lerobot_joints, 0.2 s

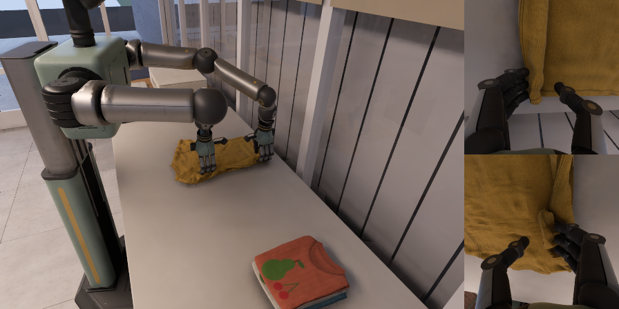R joints 91 9 -111 106 -60 -3 -103, 395 49 40, -5 16 -99, 32 -93 -17, 42, tips 0 -30 145, 23 29 146, 0 29 147, -23 29 146. L joints 89 0 -123 44 -73 20 66, 647 121 34, -5 13 -99, -33 93 14, 42, tips 0 31 145, 23 -29 146, 0 -29 146, -23 -29 146. Torso joints 741. Base. Camera 422 -955 754, 8 83 -55, 100 -9 1
{"right_j1.pos": 90.6, "right_j2.pos": 9.2, "right_j3.pos": -111.1, "right_j4.pos": 106.5, "right_j5.pos": -60.3, "right_j6.pos": -3.4, "right_j7.pos": -103.2, "right_grip.pos": 33, "right_thumb_x.pos": 0.0, "right_thumb_y.pos": -30.3, "right_thumb_z.pos": 144.9, "right_index_x.pos": 23.0, "right_index_y.pos": 28.9, "right_index_z.pos": 146.3, "right_middle_x.pos": 0.0, "right_middle_y.pos": 29.0, "right_middle_z.pos": 146.8, "right_ring_x.pos": -23.0, "right_ring_y.pos": 29.0, "right_ring_z.pos": 146.5, "left_j1.pos": 89.4, "left_j2.pos": -0.2, "left_j3.pos": -123.0, "left_j4.pos": 44.0, "left_j5.pos": -73.1, "left_j6.pos": 19.7, "left_j7.pos": 66.3, "left_grip.pos": 33, "left_thumb_x.pos": 0.0, "left_thumb_y.pos": 30.6, "left_thumb_z.pos": 144.9, "left_index_x.pos": 23.0, "left_index_y.pos": -28.7, "left_index_z.pos": 146.4, "left_middle_x.pos": 0.0, "left_middle_y.pos": -29.2, "left_middle_z.pos": 146.4, "left_ring_x.pos": -23.0, "left_ring_y.pos": -28.9, "left_ring_z.pos": 146.4, "t1.pos": 740.7, "forward.pos": 0.0, "left.pos": 0.0, "turn_left.pos": 0.0}

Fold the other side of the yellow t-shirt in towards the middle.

{"right_j1.pos": 90.6, "right_j2.pos": 9.3, "right_j3.pos": -111.1, "right_j4.pos": 106.5, "right_j5.pos": -60.3, "right_j6.pos": -3.4, "right_j7.pos": -103.2, "right_grip.pos": 34, "right_thumb_x.pos": 0.0, "right_thumb_y.pos": -30.5, "right_thumb_z.pos": 145.0, "right_index_x.pos": 23.0, "right_index_y.pos": 29.3, "right_index_z.pos": 146.6, "right_middle_x.pos": 0.0, "right_middle_y.pos": 28.9, "right_middle_z.pos": 146.7, "right_ring_x.pos": -23.0, "right_ring_y.pos": 28.8, "right_ring_z.pos": 146.4, "left_j1.pos": 89.3, "left_j2.pos": -0.4, "left_j3.pos": -123.2, "left_j4.pos": 43.5, "left_j5.pos": -73.1, "left_j6.pos": 19.9, "left_j7.pos": 66.1, "left_grip.pos": 33, "left_thumb_x.pos": 0.0, "left_thumb_y.pos": 30.8, "left_thumb_z.pos": 144.9, "left_index_x.pos": 23.0, "left_index_y.pos": -28.9, "left_index_z.pos": 146.4, "left_middle_x.pos": 0.0, "left_middle_y.pos": -28.9, "left_middle_z.pos": 146.6, "left_ring_x.pos": -23.0, "left_ring_y.pos": -29.2, "left_ring_z.pos": 146.4, "t1.pos": 740.7, "forward.pos": 0.0, "left.pos": 0.0, "turn_left.pos": 0.0}
